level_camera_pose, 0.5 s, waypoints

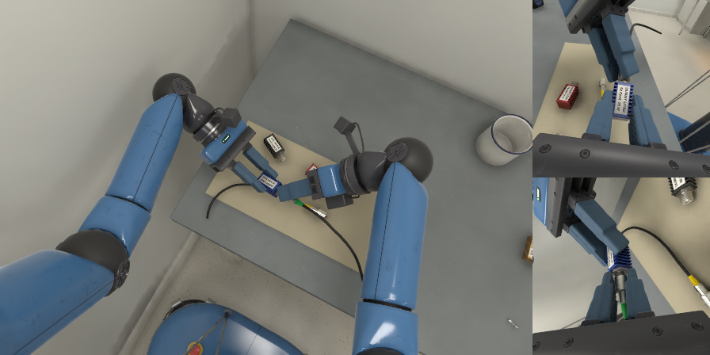R 45 756 218, -77 64 -3, 60 74 32, 17. L 0 769 246, 71 42 -56, -62 0 -78, 24. Base. Camera 871, 0 95 31, 100 0 0
R511689304423564497560574532017 L500692311571542444438500422024 B500500500

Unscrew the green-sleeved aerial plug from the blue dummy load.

R510688303466586537559489580000 L500692311571542444438500422000
